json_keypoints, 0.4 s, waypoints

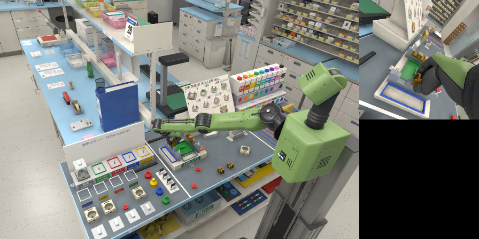R 332 -637 129, -2 -3 -100, -99 -13 3, 20, tips 15 28 124, 23 63 125, 6 63 125, -10 43 56. Base. Camera 833 496 1209, -35 -73 -58, -92 39 5
{"arm": {"points": [334.9, -632.9, 248.6, 351.6, -634.5, 128.1, 312.4, -639.6, 129.3], "thumb": [14.7, 28.3, 124.1], "index": [23.5, 62.7, 125.2], "middle": [6.4, 63.0, 125.4], "ring": [-10.0, 43.1, 55.7]}, "base": [0.0, 0.0, 0.000]}

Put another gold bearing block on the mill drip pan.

{"arm": {"points": [334.9, -632.9, 240.6, 344.4, -635.4, 120.4, 319.6, -638.7, 121.1], "thumb": [16.7, 47.6, 118.5], "index": [22.9, 55.0, 122.2], "middle": [5.5, 53.5, 121.0]}, "base": [-0.1, 0.0, 0.000]}
